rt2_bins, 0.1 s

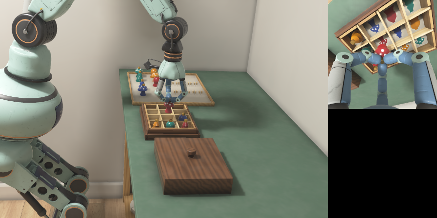R 426 -166 100, 0 0 -100, 86 51 0, 6, tips 0 -11 131, 10 5 131, -9 5 132. Base. Camera 186 -1569 660, 14 91 -38, 99 -13 7

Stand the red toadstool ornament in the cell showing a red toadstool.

0 128 128 119 127 127 127 255 128 128 128 128 128 128 128 128 128 128 128 128
